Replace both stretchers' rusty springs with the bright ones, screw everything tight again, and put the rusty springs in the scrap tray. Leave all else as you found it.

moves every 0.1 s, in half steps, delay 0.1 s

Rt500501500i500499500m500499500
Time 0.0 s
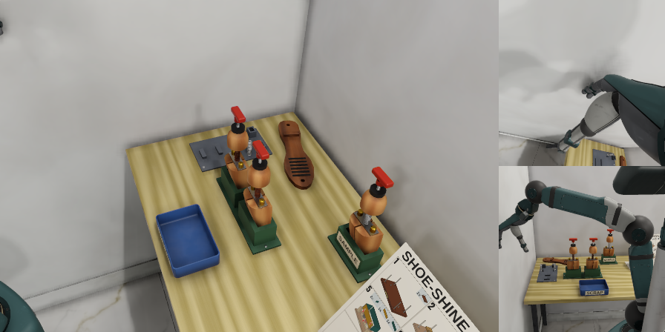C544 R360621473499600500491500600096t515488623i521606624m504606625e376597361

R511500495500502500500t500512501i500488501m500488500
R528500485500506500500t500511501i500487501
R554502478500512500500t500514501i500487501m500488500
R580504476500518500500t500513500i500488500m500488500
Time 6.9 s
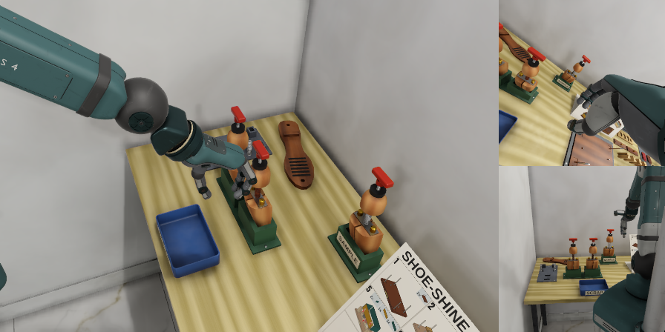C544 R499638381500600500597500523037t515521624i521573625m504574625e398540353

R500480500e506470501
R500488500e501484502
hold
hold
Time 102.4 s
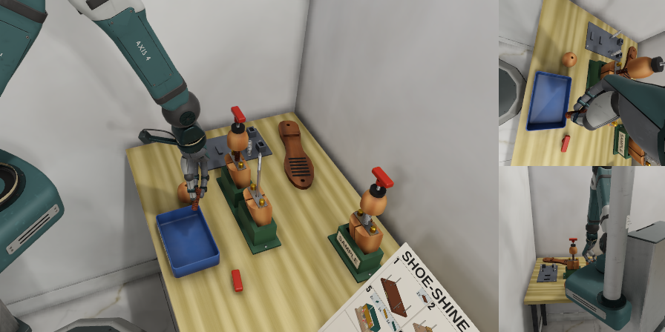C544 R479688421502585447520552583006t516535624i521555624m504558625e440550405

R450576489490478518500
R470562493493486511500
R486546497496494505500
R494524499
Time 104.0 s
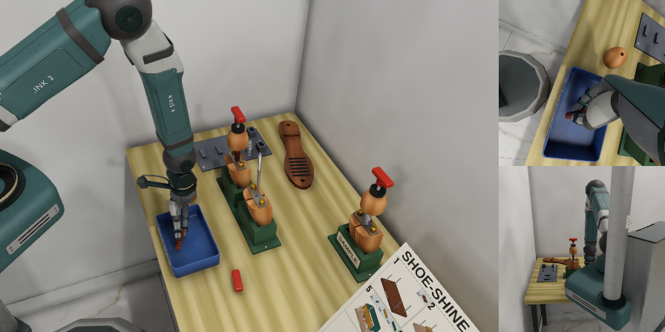C544 R469720417500580440500560580006t516535624i521555625m504558625e458574417

Rt499502500m500497499
hold
Ri500501500
Rt499501499m500498499
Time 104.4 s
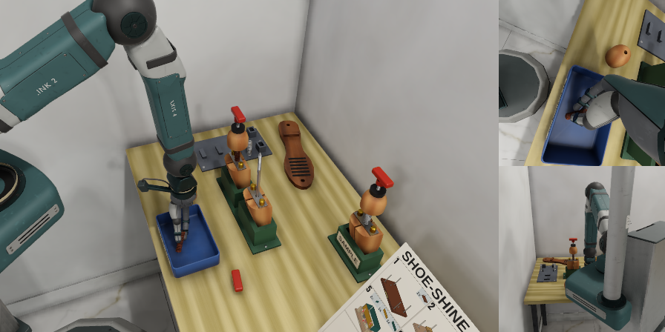C544 R469722417500580440500560580007t516534624i521555625m504557626e459576418

Rt500501500i500501500m500499500
Rt500499500m500501500
Rt500497500i500503500m500504500
Rt500495500i500505500m500506500
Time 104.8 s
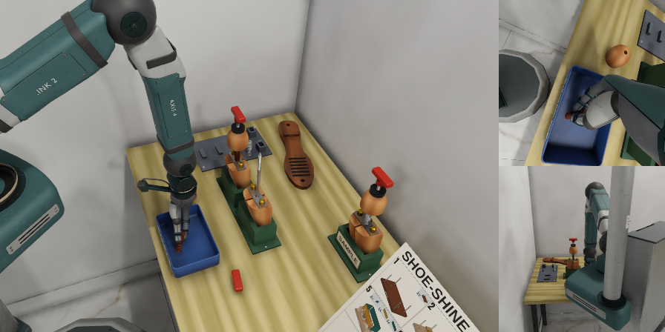C544 R469722417500580440500560580008t516534624i521556625m504558626e459576418

Rt500490500i500513500m500511500
Rt500493500i500511500
Rm500505500
hold
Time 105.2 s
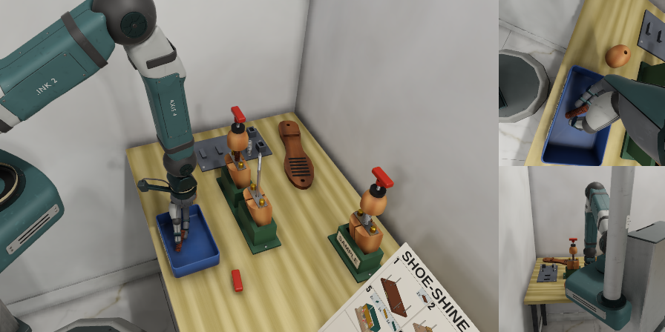C544 R469722417500580440500560580027t515526624i521566625m504568626e459576418

hold
hold
hold
R500496500
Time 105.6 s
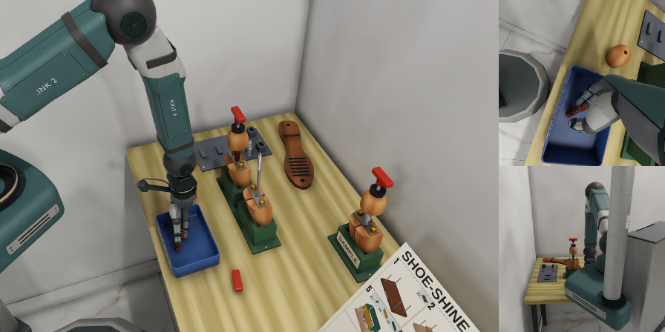C544 R469722417500580440500560580030t515525624i521569625m504569626e459576418

R500478500
R500460500
R500448504502500499500
R501446513501500497500
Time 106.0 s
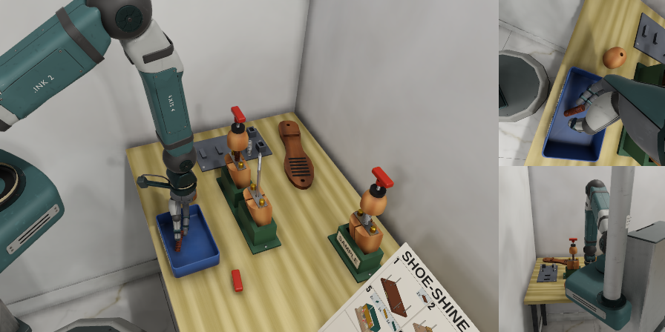C544 R469718417500580440500560580030t515525624i521569625m504569626e457572417

R506460532504500495500
R512476554506498491500
R518488581509498487500
R521492602514500484500
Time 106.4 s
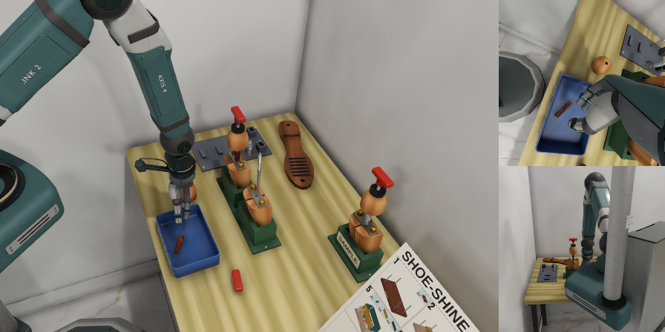C544 R471709424504581442502558581030t515525624i521569625m504569626e451565417

R523494613517502482500
R525496616518502484500
R526498618519504486500
R528498617521506485500
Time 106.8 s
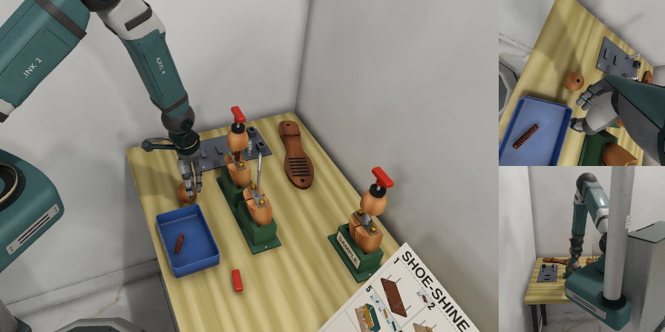C544 R476708447513586451509548587030t515525624i521569625m504569626e446566426

R533498616524508485500
R538498613525512487500
R549500609526516489500
R559500602524516490500
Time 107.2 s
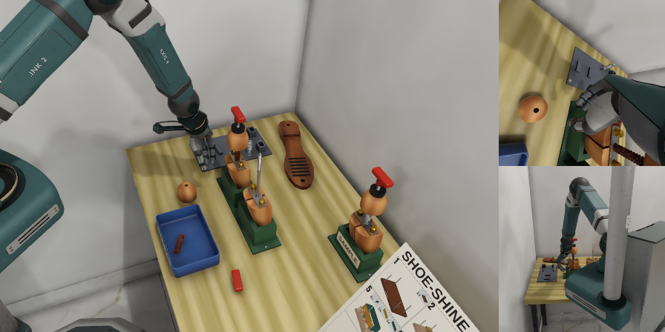C544 R484707473519592465518532593030t515525624i521569625m504569626e443572433

R571502595524514490500
R579502590524514490500
R580504582523512488500
R574506574521510489500
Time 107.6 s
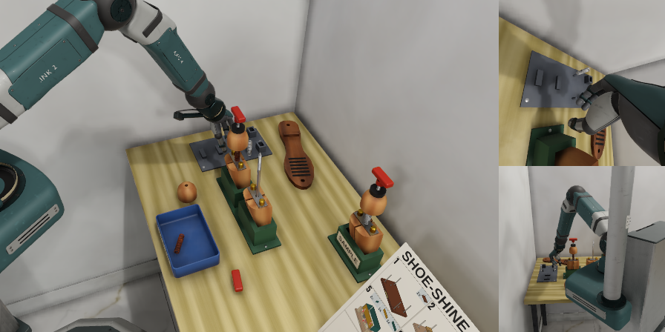C544 R498708494522595479530514594030t515525624i521569625m504569626e446582438

R558506556516508492500
R540506534510506494500
R521504515
R508502505503500498500
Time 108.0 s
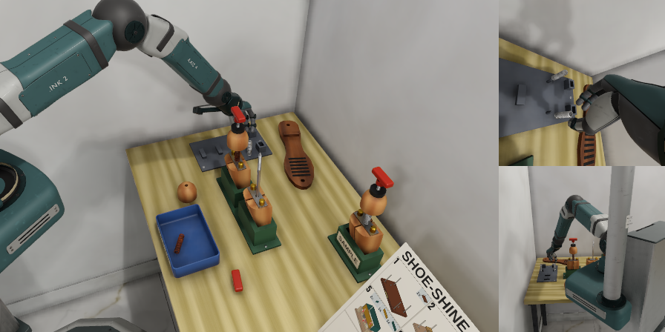C544 R511709507526596488536501593030t515525624i521569625m504569626e449592441

hold
hold
R502516496500500500500
R503532493
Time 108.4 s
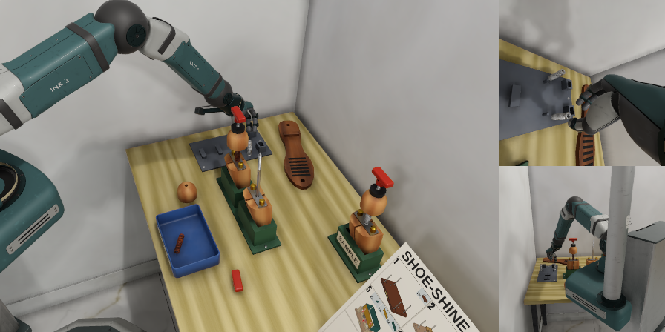C544 R512709508527596489537500593030t515525624i521569625m504569626e449593441

R501540494
R500540496
R501536497
R500530500
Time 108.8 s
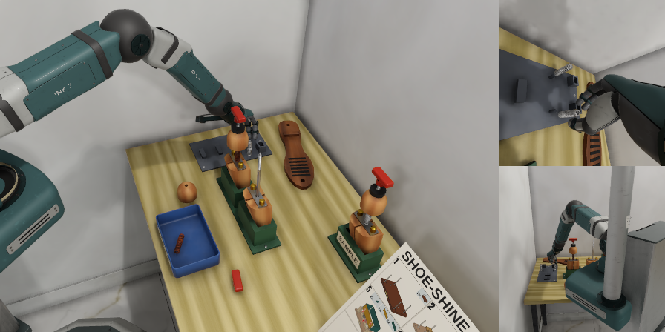C544 R512716506527596489537500593030t515525624i521569625m504569626e451599441

R500518500
hold
hold
R494502499
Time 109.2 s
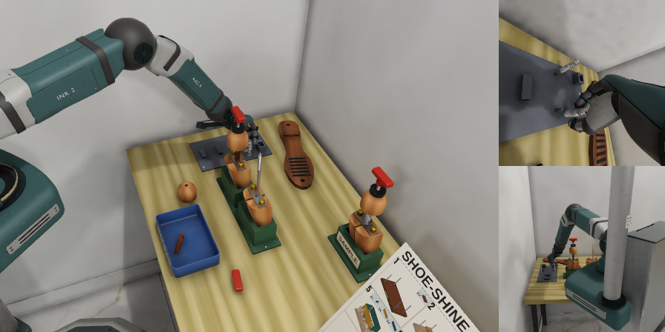C544 R512721506527596489537500593030t515525624i521569625m504569626e451603442

R492502498
hold
R499498498
hold
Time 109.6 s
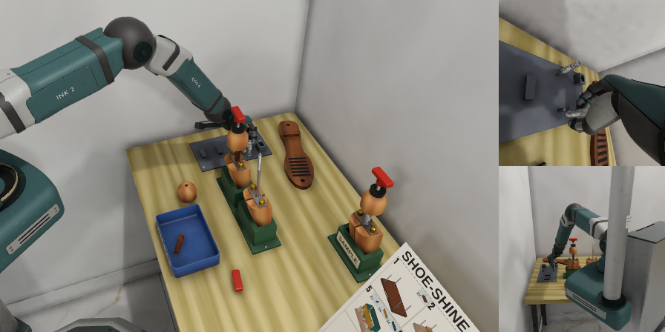C544 R511721506527596489537500593030t515525624i521569625m504569626e451602442

hold
R504500502
R508500502500502500500
R507500500
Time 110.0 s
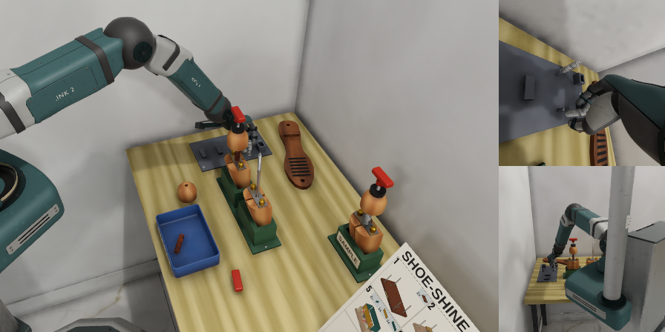C544 R512721506527596489537500593030t515525624i521569625m504569626e451602442

hold
hold
R494500499
R492500498
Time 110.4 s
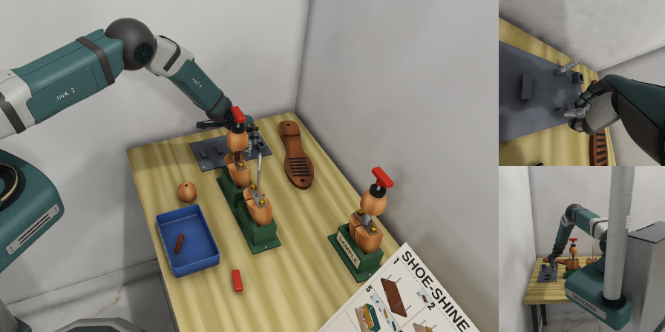C544 R512721506527596489537500593030t515525624i521569625m504569626e451603442

R493500500500500500500
hold
hold
hold
R506498501
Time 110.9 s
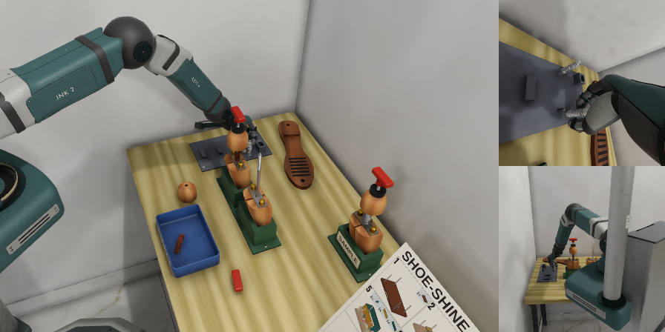C544 R511721506527596489537500593030t515525624i521569625m504569626e451602442

R508498502
R506500501
hold
hold
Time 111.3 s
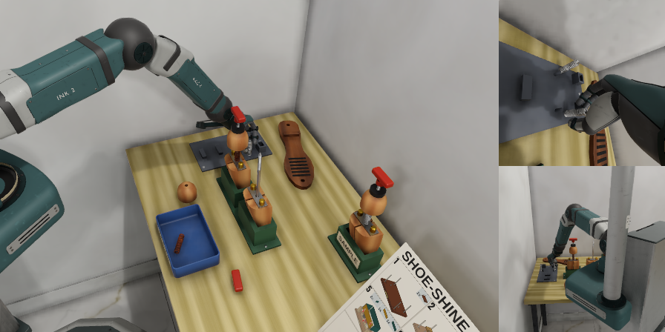C544 R512721506527596489537500593030t515525624i521569625m504569626e451603442

R500500500t500506500i500495500m501494499
Rt500511500i500489500
Rt500505500m500494500
Rt500504500i500495500m500495500
Rt500503500i500498500m500495500
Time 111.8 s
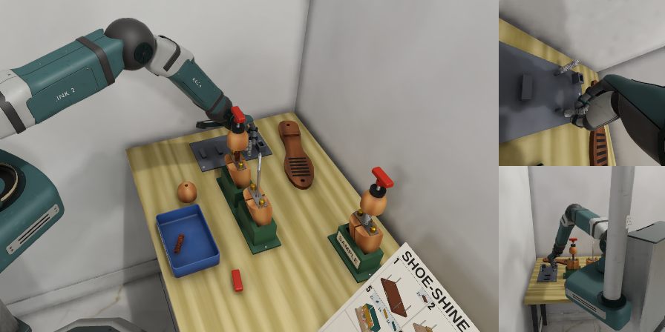C544 R512721506527596489537500593014t516532624i521559625m504563625e451603442

Rt500503499i500498499m500500499
Rt500506498i499495498m500499499
Rt500502500i500498500m500499500
Rt500503499i500498500
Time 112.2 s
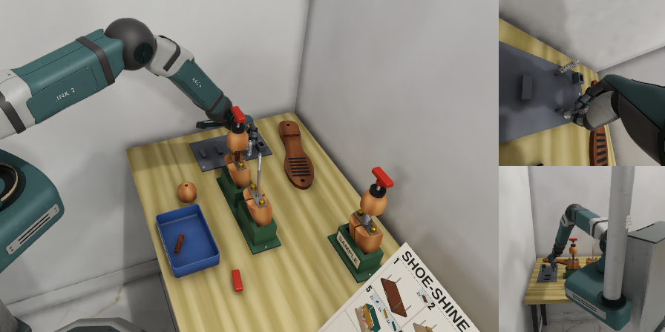C544 R512721506527596489537500593009t515535624i521557625m504561625e451603442

Rm500498500
R500496500t500503499
R500480500
R502456499m500498499
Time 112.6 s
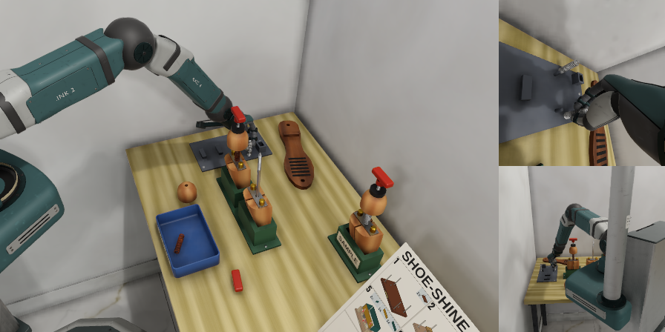C544 R512720506527596489537500593008t515535624i521557625m504560625e451603442

R506424494497500502500t500503499
R509402485493500504500
R518392468492502505500t500504499i499498499
R525392454492506505500i499497499
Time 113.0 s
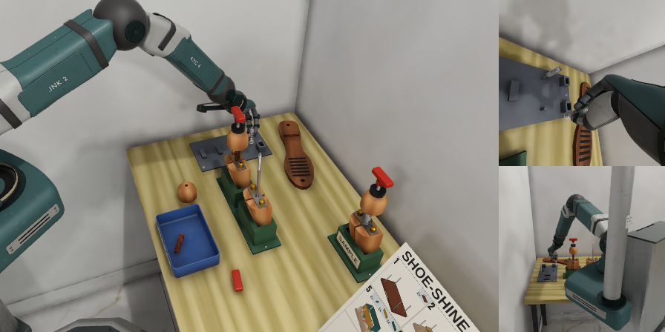C544 R514703504526596486537503593008t515535624i521557625m504559625e450591439

R530398439493510507500t500505499m500498499
R530406427496512505500i500497499
R529412418497514502500
R527416410498514501500
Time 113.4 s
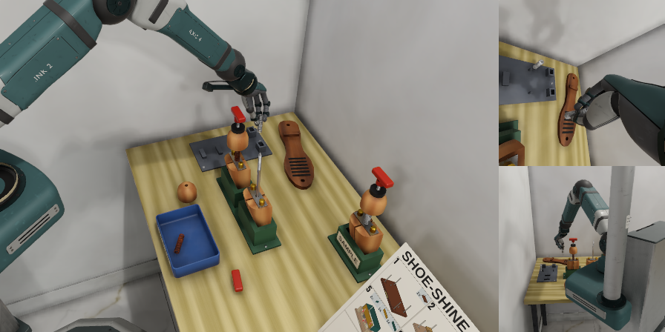C544 R519682491521596481544508589008t515536624i521557625m504559625e448573430

R521420405500514500500
R515424403502516499500
R510426399502516499500
R504428396501516497500
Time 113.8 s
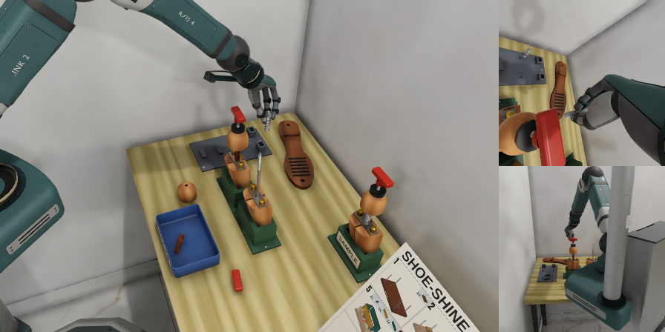C544 R523665471520596479554507584007t515535624i521556625m504559625e444559417

R493432394502516496500
R483438393504518495500
R477444399504518495500
R477450406502516496500
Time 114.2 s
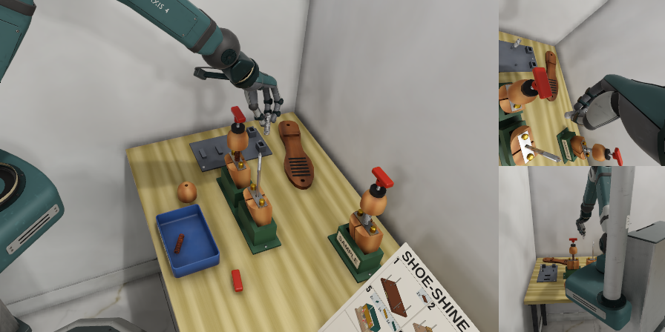C544 R520651449520596480564503577007t515535624i521556625m504559625e435545404

R480464423501512497500
R487482442501510497500
R496506463t500504499i500498499
R499524479500504500500t500503500i500499500
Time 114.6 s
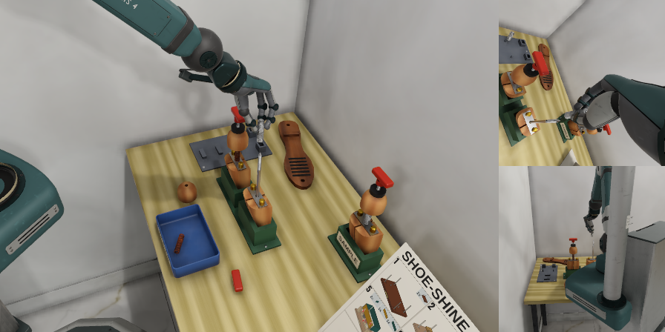C544 R516645435521596480570500571007t515535624i521556625m504559625e425538395

R501520490
Rt500503499
R499500498m500498500
Ri500498499
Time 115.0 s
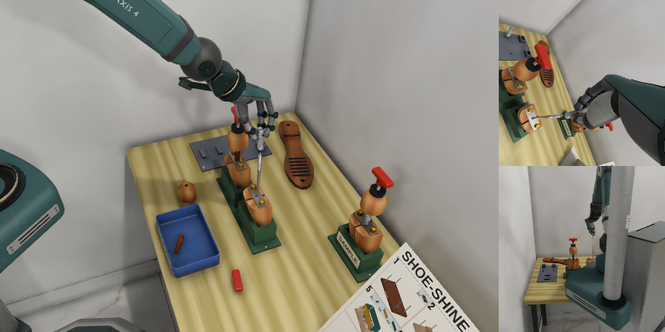C544 R516648433521596479571500570008t515535624i521557625m504559625e426539395

R502502499501502502500t500502500
R505506497507512507500
R507510496514522510500t500503499i500499500
R508514497513520509500t500502499
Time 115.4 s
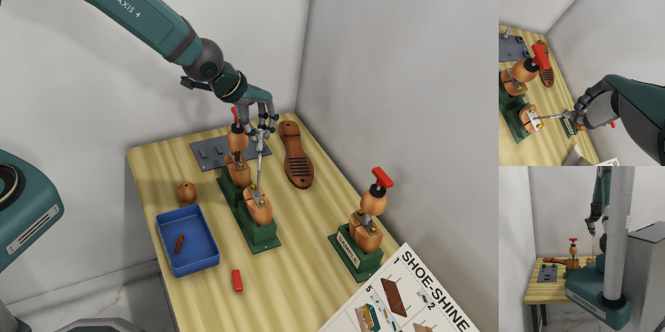C544 R516649433516597481575500566008t515534625i521556625m504559625e427539395

R503518498508512505500
R502522499t500501500m500499500
R499526498
R500534500i499500500
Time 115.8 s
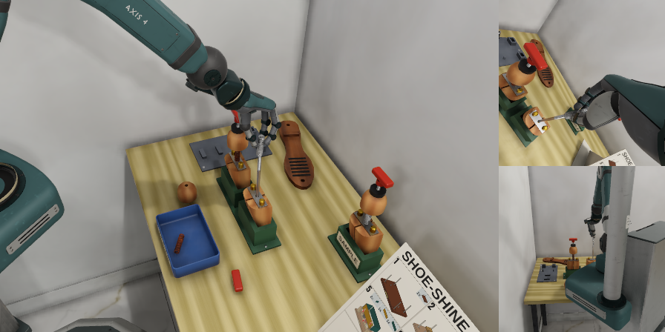C544 R517653433512598485580500560009t515534624i521556625m504559625e430541395

R500542500
R500552500
R500556500
R500558500i501500500
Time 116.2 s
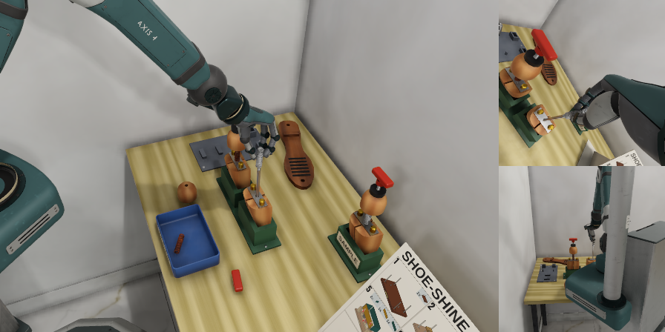C544 R517663433512598485580500560009t515534625i520557625m504559626e435544398

R500558500
R500556500499498498500
R498554501496494498500t500501500
R497548502490484492500
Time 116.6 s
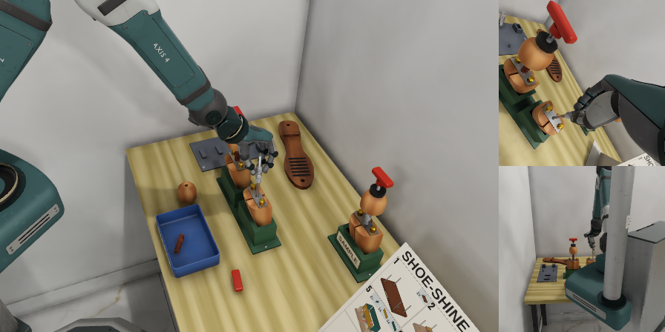C544 R517675433513598484579500561009t515534625i521557625m504559626e443550401

R494542501486478490500
R494534501490484492500
R497528502495492496500
R498526501
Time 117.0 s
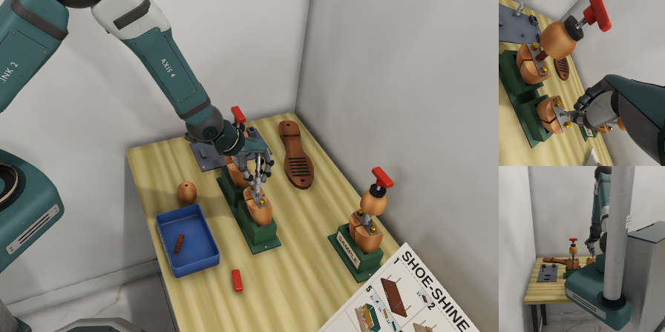C544 R516684433520596479572500570009t515534625i521557625m504559626e448555404

R500524500
R500514500
hold
hold
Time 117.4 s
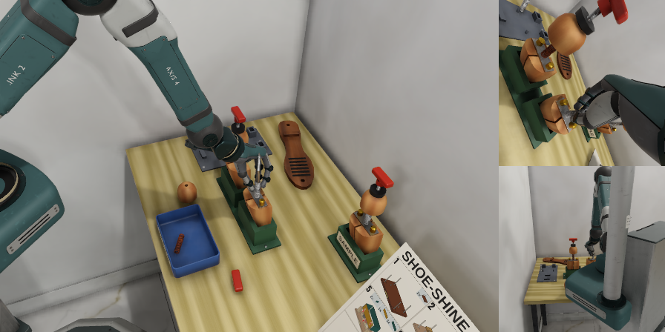C544 R517688433521596479571500570009t515534625i521557625m504559626e451558405

hold
Rt500501500m500499500
Rt500499500i500501500m500501500
Rt500496500i500504500m500503500
Rt500494500i500506500m500506500
Rt500485499i500516500m500516499
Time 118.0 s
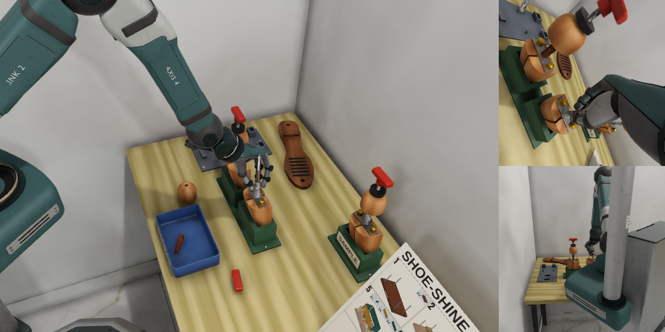C544 R517688433521596479571500570011t515533625i521558625m504560626e451558405

Rt500475499i500526500m500525499
Rt500476500i500525500m500521500
Rt500484500m500515500
hold
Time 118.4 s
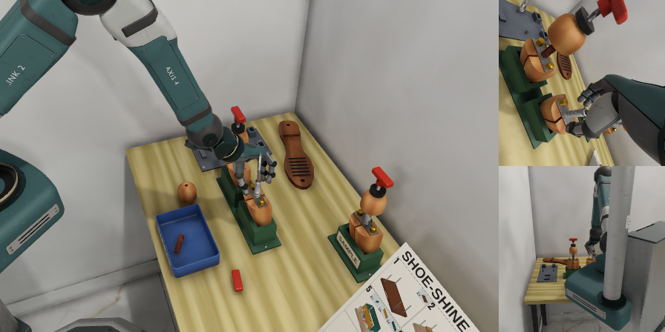C544 R517688433521596479571500570057t515511625i522583626m504583625e451558405

hold
hold
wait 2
R497498502
R487490513500496500500
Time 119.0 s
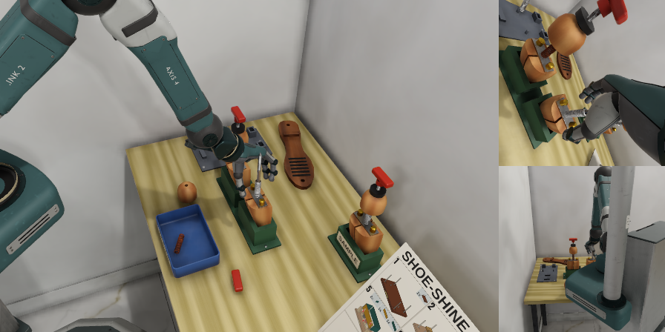C544 R516688433521596479571500570070t515504625i522589625m504590625e451558405

R474484526500494500500
R460484530504496502500
R450490526509502504500
R434508515519516504500
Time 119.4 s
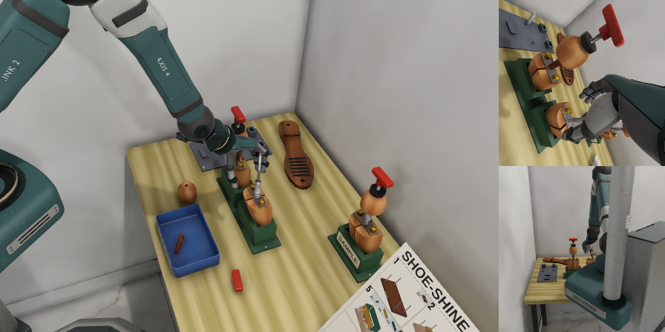C544 R510685438520596482569499572071t515504625i522589625m504590625e447555406

R420528508529526508500
R410540514527522509500
R406548528521510511500
R413558545512498511500
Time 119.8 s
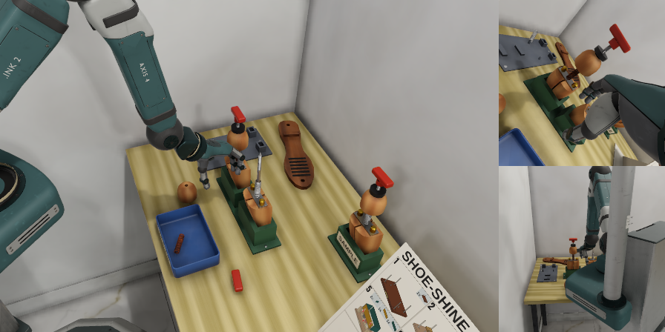C544 R492691441513599497579491561071t515504625i522589625m504590625e445555410

R421566559504490514500
R431568564501486513500
R439564561499486513500
R454548550499490510500
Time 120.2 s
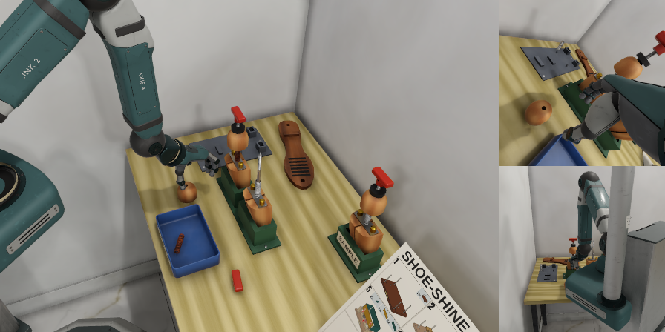C544 R476705453504600501575496566071t515504625i522589625m504590625e447564422

R467532535500492507500
R481516519
hold
hold
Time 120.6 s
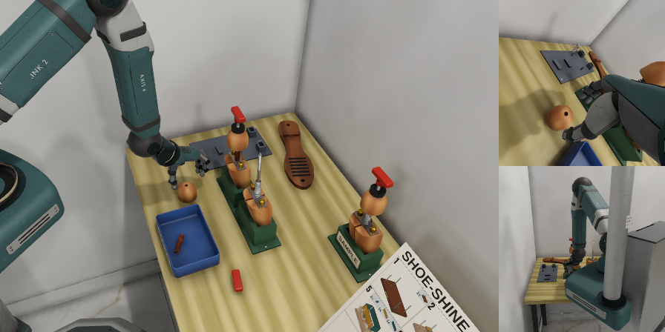C544 R470711459500600500572500569071t515504625i522589625m504590625e446571430

R500500500
R500502500
R498514504
R493526507500498500500
R493534507
